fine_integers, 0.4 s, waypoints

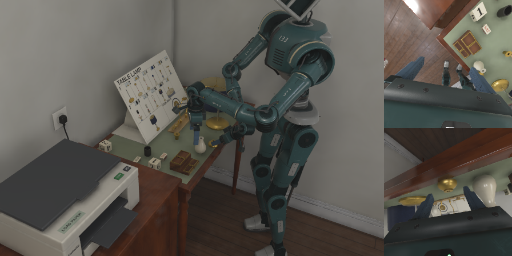R 341 -28 764, 49 -56 -67, 75 66 0, 72. L 509 214 967, 0 0 -100, 0 -100 0, 110. Base. Camera 737 1595 1885, -13 -83 -54, -99 13 4
34067,-2844,76352,9618,21342,-4338,7230,50925,21357,96675,31414,0,2,11000,0,0,0

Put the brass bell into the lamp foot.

36064,-5170,73531,9631,21354,-4339,7230,50924,21356,96669,31416,0,0,11000,-23,13,-2
